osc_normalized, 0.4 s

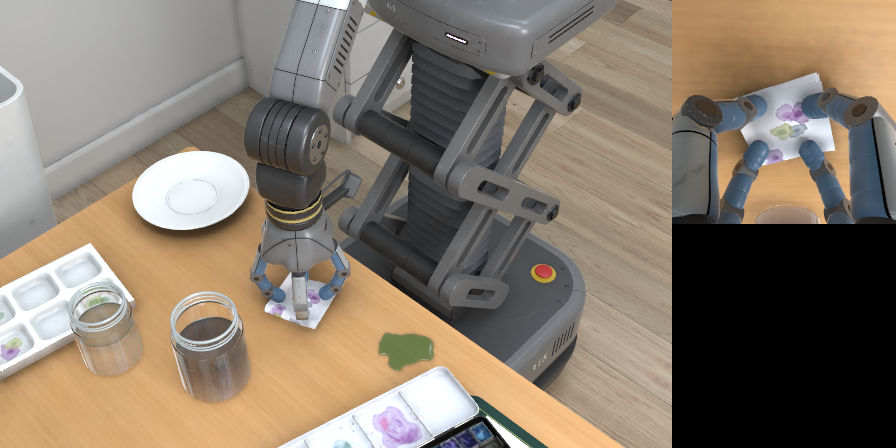R 493 170 13, 1 0 -100, 67 74 0, 37, tips 0 -25 123, 25 0 123, 0 25 123, -25 0 123. Camera 908 681 774, -48 -52 -71, -71 71 -4

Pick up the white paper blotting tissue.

[0.002, 0.004, -0.001, 0.000, -0.002, -0.014, 0.46, 0.000, 0.026, 0.003, -0.028, 0.000, 0.004, 0.000, -0.022, 0.004, 0.027, 0.000, 0.005]
